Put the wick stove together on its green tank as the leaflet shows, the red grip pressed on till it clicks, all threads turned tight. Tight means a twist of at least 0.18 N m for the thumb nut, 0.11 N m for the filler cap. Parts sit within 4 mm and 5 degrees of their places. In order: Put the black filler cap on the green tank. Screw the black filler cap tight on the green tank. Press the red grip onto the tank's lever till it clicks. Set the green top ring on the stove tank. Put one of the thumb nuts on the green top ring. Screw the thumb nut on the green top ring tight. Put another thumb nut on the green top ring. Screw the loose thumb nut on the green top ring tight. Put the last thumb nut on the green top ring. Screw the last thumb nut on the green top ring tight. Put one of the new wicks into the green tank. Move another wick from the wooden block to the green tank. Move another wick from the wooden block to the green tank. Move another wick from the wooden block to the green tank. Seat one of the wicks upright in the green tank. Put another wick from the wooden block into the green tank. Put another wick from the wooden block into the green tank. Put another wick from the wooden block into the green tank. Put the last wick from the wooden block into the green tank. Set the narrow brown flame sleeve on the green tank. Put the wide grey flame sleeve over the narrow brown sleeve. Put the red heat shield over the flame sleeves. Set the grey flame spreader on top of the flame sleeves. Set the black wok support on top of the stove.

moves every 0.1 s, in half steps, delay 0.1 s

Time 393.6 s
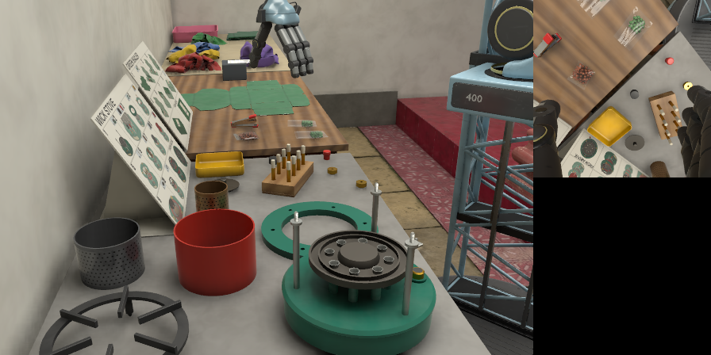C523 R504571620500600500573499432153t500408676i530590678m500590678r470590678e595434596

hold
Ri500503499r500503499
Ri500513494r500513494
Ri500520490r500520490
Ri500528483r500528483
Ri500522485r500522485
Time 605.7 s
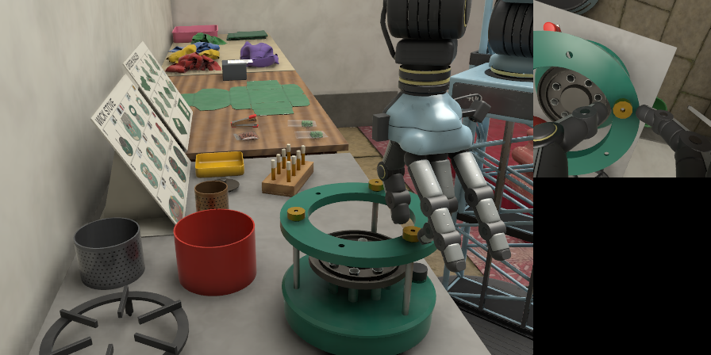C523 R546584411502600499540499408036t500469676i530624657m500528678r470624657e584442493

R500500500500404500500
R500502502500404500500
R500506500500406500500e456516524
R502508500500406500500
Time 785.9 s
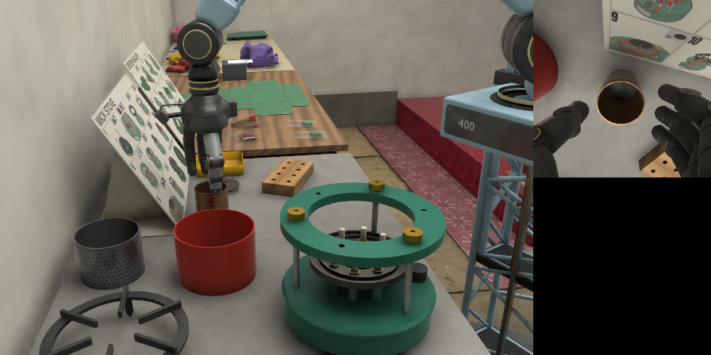C523 R466608512500600500471500596086t500445676i530553678m500553678r470553678e538448509

hold
R500506498
R500520498
R500532498
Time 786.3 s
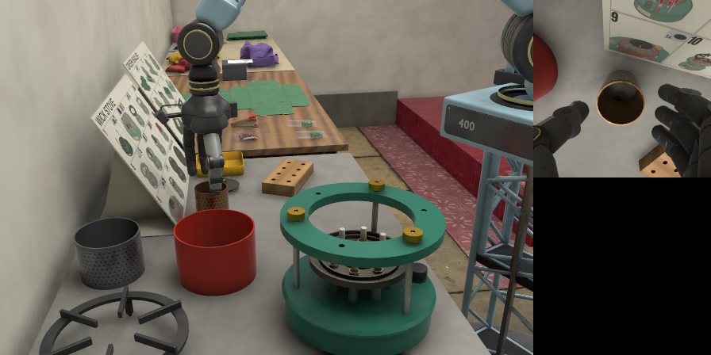C523 R466608512500600500471500596086t500445676i530553678m500553678r470553678e538448509

R500534500
R500528500t500503500i500497500m500497500r500497500
R500522498t500506500i500493500m500494500r500493500
R500518498t500510500i500490500m500490500r500490500
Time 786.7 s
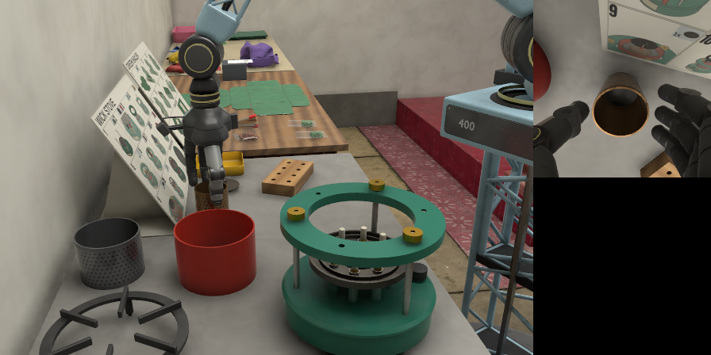C523 R466615512500600500471500596084t500446676i530552678m500552678r470552678e535451509

Rt500511500i500489500m500489500r500489500
Rt500512500i500489500m500488500r500489500
Rt500500499i500499500m500499500r500499500
R500500500t500503499i500501500m500497499r500501500
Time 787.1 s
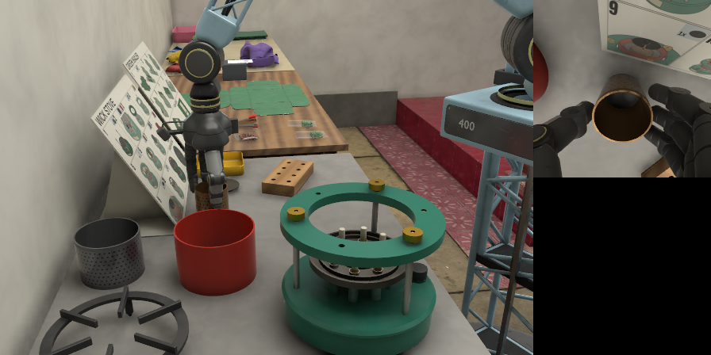C523 R466616512500600500471500596067t500455676i530540678m500545679r470540678e533452509

Rt500507499i500500499m500495499r500500499
Rt500511498i500497499m500493499r500497499
hold
Rt500511499i500496500m500489499r500496500
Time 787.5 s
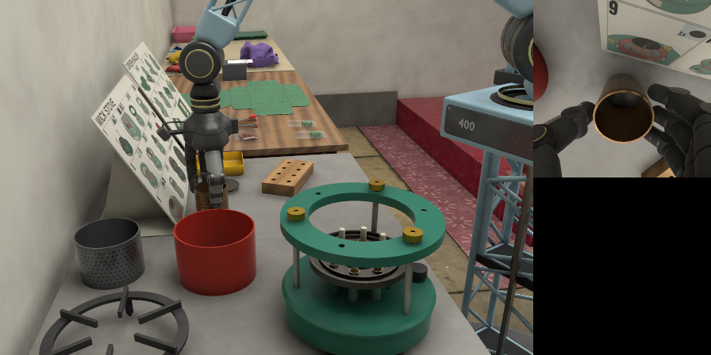C523 R466617512500600500471500596067t500456676i530540677m500546678r470540677e533452509

R500490500e506496506
R500474500i500497500m500487498r500497500e516486505
R504450496t500510498i500497500m500485498r500496500e530472498
R509426491e545456491
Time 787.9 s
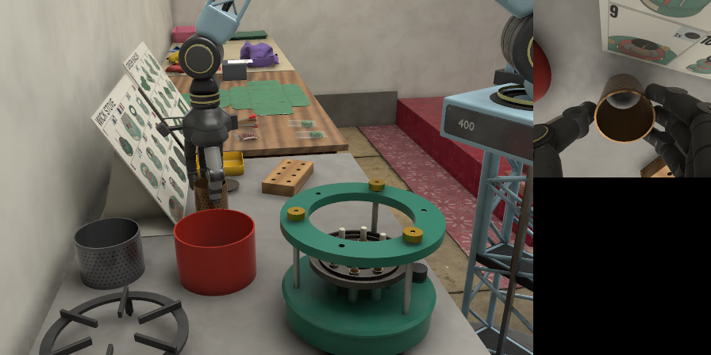C523 R466613512500600500471500596066t500457676i530537677m500547678r470537677e535451509

R513414483e555448486
R520414475
R529424466
R533426456500498498500
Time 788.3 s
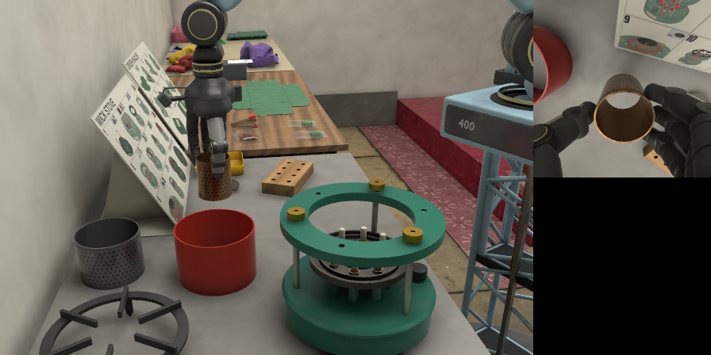C523 R469596508499600500471500596066t500457676i530536678m500546678r470536678e545441507

R540432451
R544438445
R551444438
R558444424500498500500
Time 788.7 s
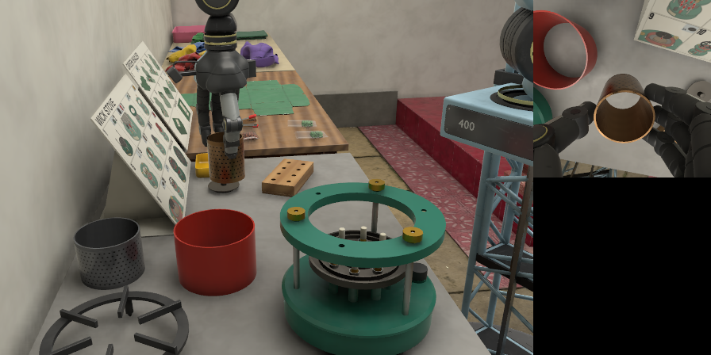C523 R477583497500600500470500595066t500457676i530536678m500546678r470536678e558432500

R567448415
R575452408500498498500e575464470
R580458404500498498500e574470472
R580464400e572472472
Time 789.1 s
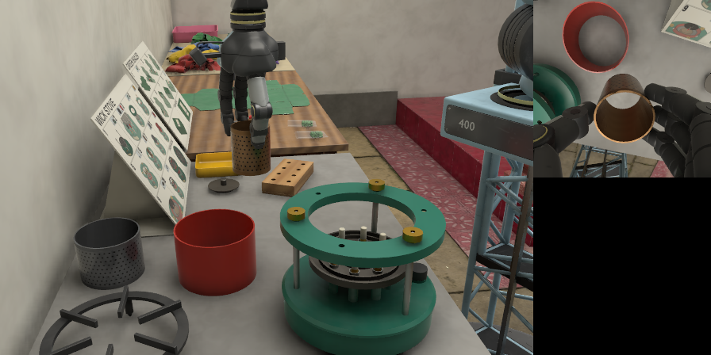C523 R492572480499600501469499595066t500457676i530536678m500546678r470536678e574424493

R583466394500498498500
R584468394
R584468396498498498500
R584468396
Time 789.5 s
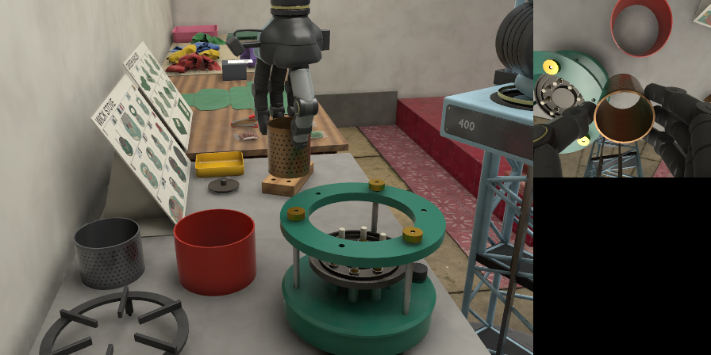C523 R509565459499600501468498595066t500457676i530536678m500546678r470536678e589418487

R582470396500498498500
R578474398500498498500
R569486411
R553506432498498498500
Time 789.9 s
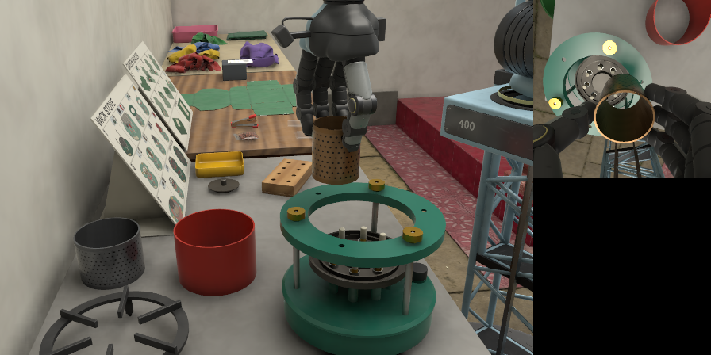C523 R525559438499600502467498594066t500457676i530536678m500546678r470536678e601416483

R536528453
R516542475
R505538490
R502520498
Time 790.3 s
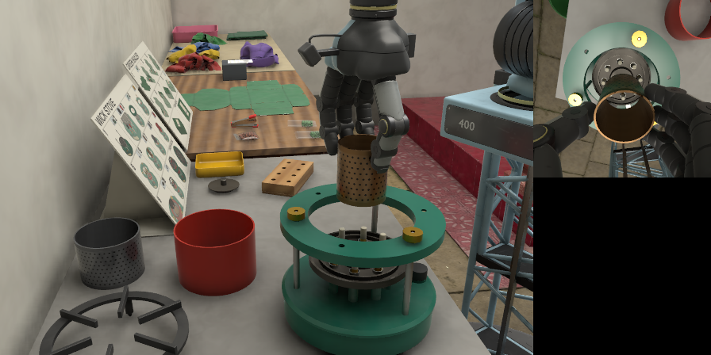C523 R532565430500600502466498594066t500457676i530536678m500546678r470536678e600416481

R500504500
hold
hold
hold
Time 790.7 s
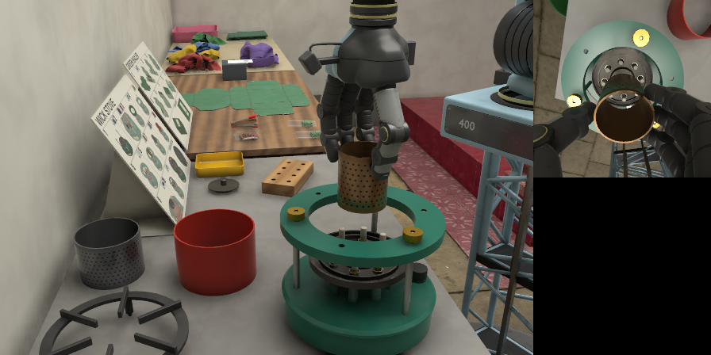C523 R532567429500600501466499594066t500457676i530536678m500546678r470536678e598417480

R500520500500500502500
R500542500
R500570500
R500582502e427522478
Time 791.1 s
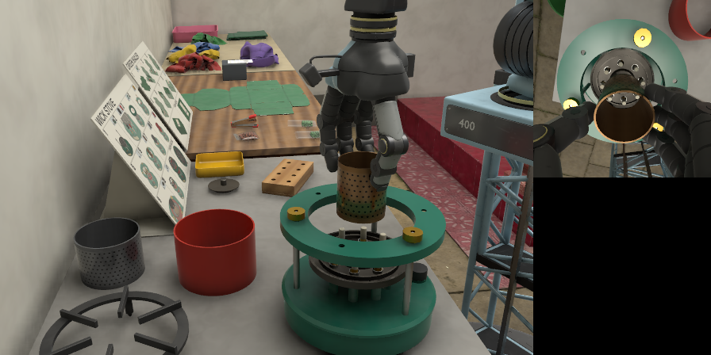C523 R532572429499600501466499594066t500457676i530536678m500546678r470536678e595417479

R502578500500498502500e429524478
R502562500e445520480
R502542500e465516483
R502526500500500500500
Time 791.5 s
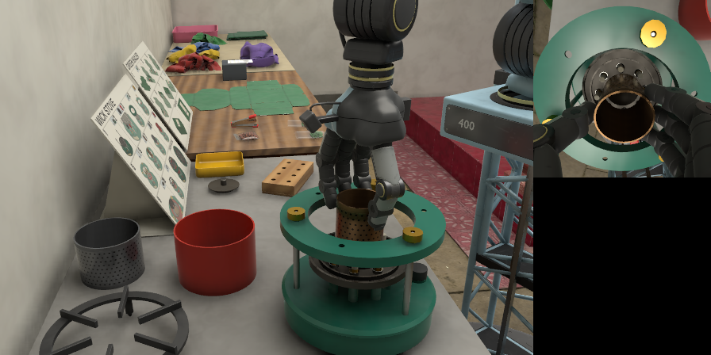C523 R532587430499600501466498594066t500457676i530536678m500546678r470536678e581422474

R500514502
R500510502
R500508500
hold
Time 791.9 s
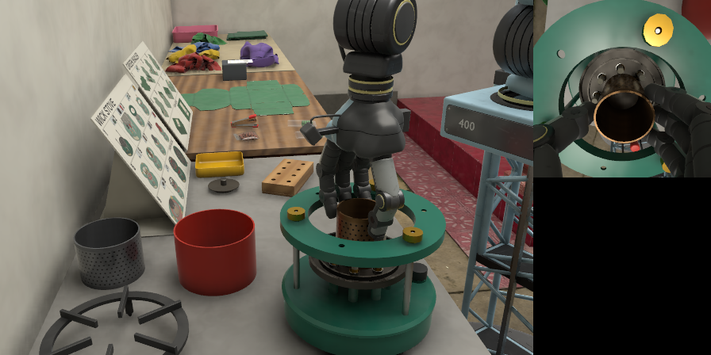C523 R532591430499600501466498594066t500457676i530536678m500546678r470536678e578423473

hold
R500500500t500508499i500499500m500489499r500499499
R500498500t500503500m500496500r500499500
Rt500499500i500501500m500501500r500501500
hold
Rt500499500i500501500m500501500r500501500
Ri500502500m500501500r500502500
Rt500497500i500503500m500503500r500504500
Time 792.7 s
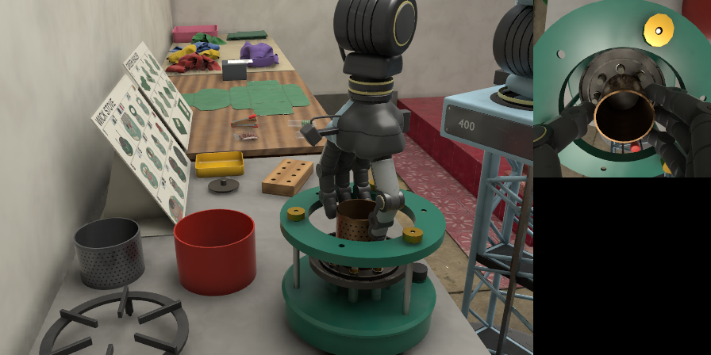C523 R532591430499600501466498594070t500455676i530537678m500548679r470537678e577423473

Rt500493500i500509500m500506500r500509500
Rt500493500i500511501r500511501
Rt500496500m500503500
Ri500505500m500500499r500504500
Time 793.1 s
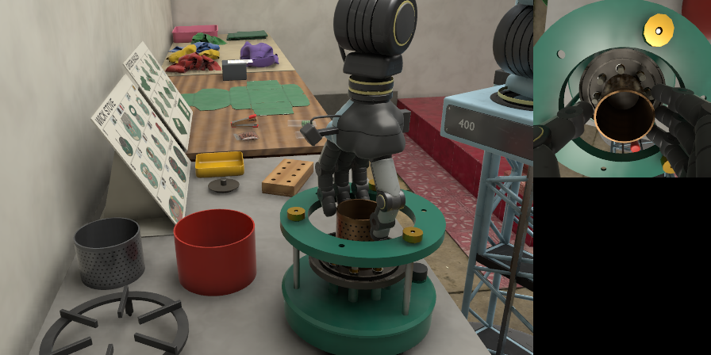C523 R532591430499600501466498594081t500450676i530546678m500553679r470546678e577423473

R500496500t500498500i500503500m500500499r500503500
R500482500t500495500i500506500m500504500r500506500
R496466502500502500500t500491500i500508500m500508500r500509500
R486454505500504500500t500489500i500511500m500511500r500511500
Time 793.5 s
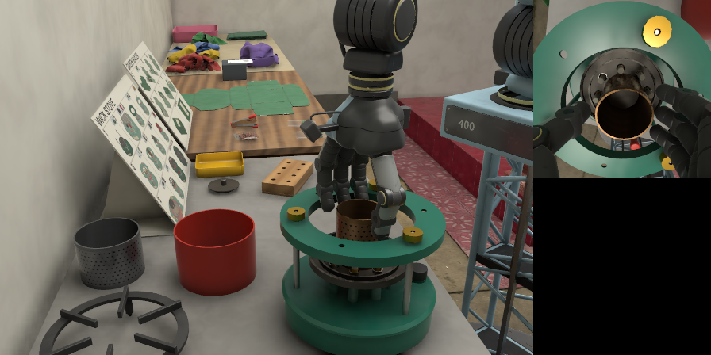C523 R532588429499600501466498594085t500447676i530552678m500555678r470552678e579423473

R471450510500508500500t500488500i500511500m500511500r500511500
R451460516500516500500t500488500i500512500m500511500r500511500
R428474522500522500500t500488500i500511500m500511500r500511500
R405494529500526498500t500487500i500511500m500511500r500511500
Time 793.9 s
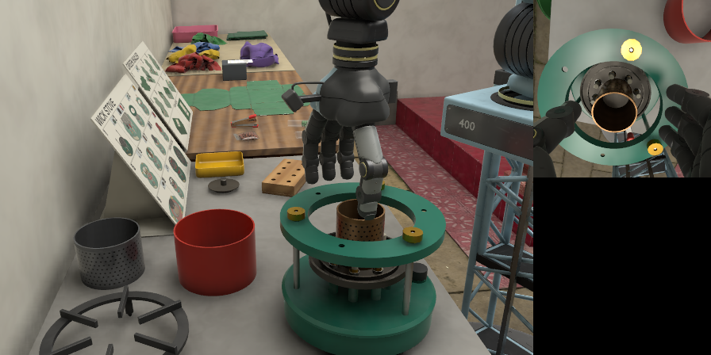C523 R525579432498600501474498596112t500433676i530565679m500569678r470565679e584420477

R391510534500530498500
R381520539500534500500m500503499r500505499
R374524540500536502500i500502499m500499499e415538503
R372526540500538502500t500499500m500498500
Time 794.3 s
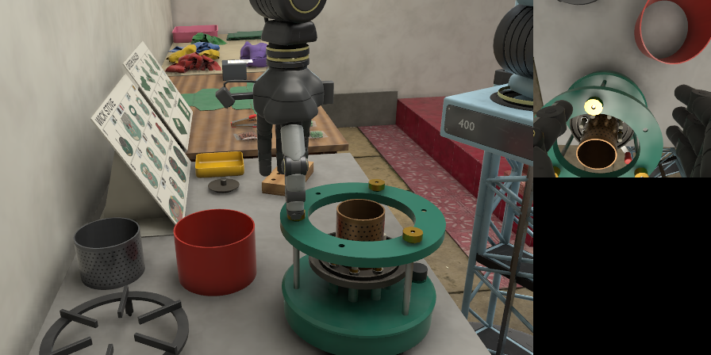C523 R502581439500600501495499600130t500423676i530574679m500577678r470574678e572425477

R374528540500538502500
R372528540500536502500
R372526540500536502500
R372526540500536502500
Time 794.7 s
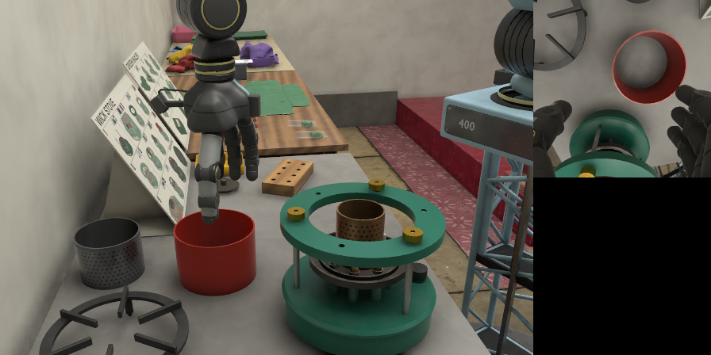C523 R476587447501600501522498598130t500423676i530575678m500575678r470575678e554435477

R374526540500536502500e423560504
R375526538500536502500e423566508
R372528540500538502500
R372528540500536504500
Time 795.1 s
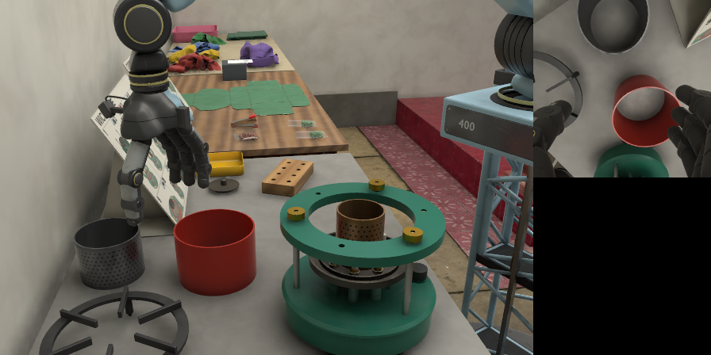C523 R450593456502600501546498589130t500423676i530575678m500575678r470575678e538447478

R379526537500534504500
R399530532498530502500
R424536524500522502500
R457542513500512504500
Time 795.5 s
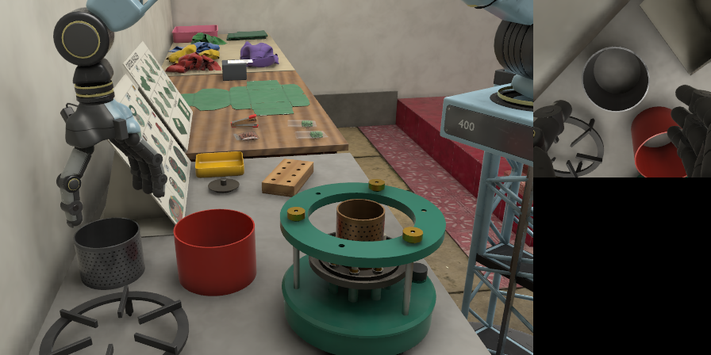C523 R427599463502600500566498575130t500423676i530575678m500575678r470575678e523464478

R482538503
R496522500
R500508498500500502500
hold
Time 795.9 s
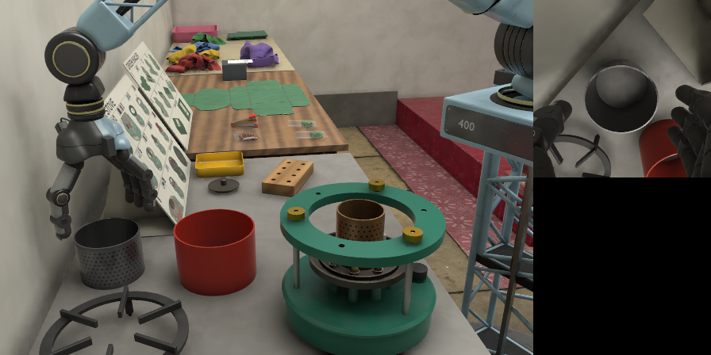C523 R423605464501600500568499573130t500423676i530575678m500575678r470575678e518471477

hold
R502514498
R504528498e492510501
R506536498e490514501
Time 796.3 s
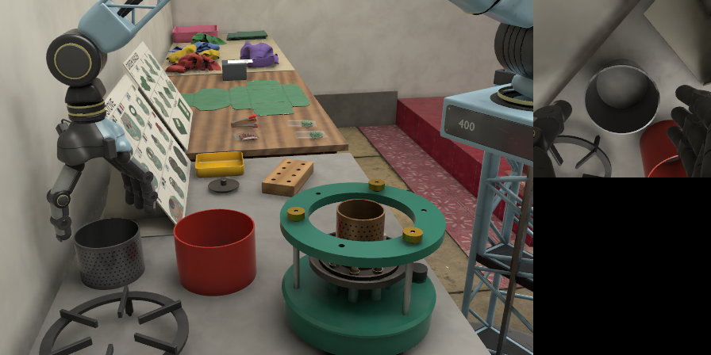C523 R423607464500600500568500573130t500423676i530575678m500575678r470575678e518471477

R502530498t500502500i500498500m500499500r500498500e490514501
R502526498t500505500i500494500m500495500r500494500e492514499
R500522500t500509500i500491500m500492500r500491500e494512500
Rt500510500i500489500m500489500r500489500e496506500
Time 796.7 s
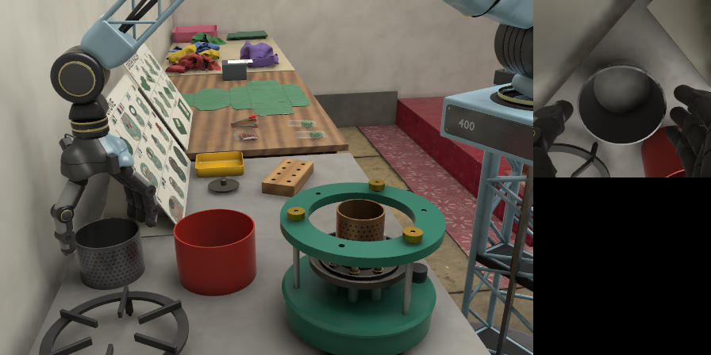C523 R424613464500600500568500573124t500425676i530571678m500572678r470572678e516474477

Rt500508500i500489500m500489500r500489500
R500498500t500494500i500494500m500501500r500489500
Ri500494500m500501500r500494500
Rt500499500i500499500m500499500r500499500
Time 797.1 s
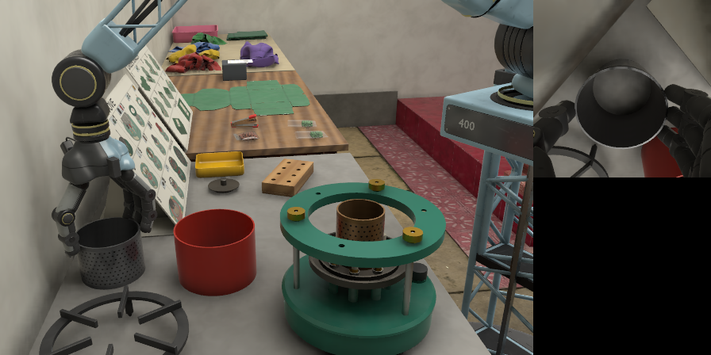C523 R424614464500600500568500573116t500428676i530560678m500567678r470559678e515475477

Rt500508500i500496500m500495500r500498500
Rt500514500i500494500m500492500r500495500
Rt500515500i500492500m500491500r500493500
R500496500t500513501
R500480500t500513501i500491501m500490501r500492501
